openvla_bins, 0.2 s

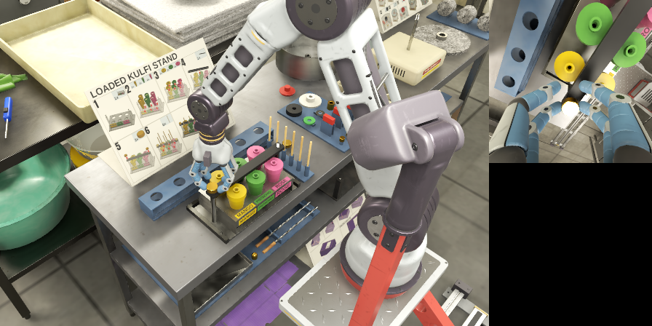R -76 47 1159, -1 72 70, 97 17 -16, 27, tips 19 -22 146, 18 21 147, -18 20 146, -18 -21 146. Camera 992, 0 -71 -70

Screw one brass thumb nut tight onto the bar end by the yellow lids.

128 128 128 128 128 128 68 128 128 128 128 128 128 128 131 129 128 125 128
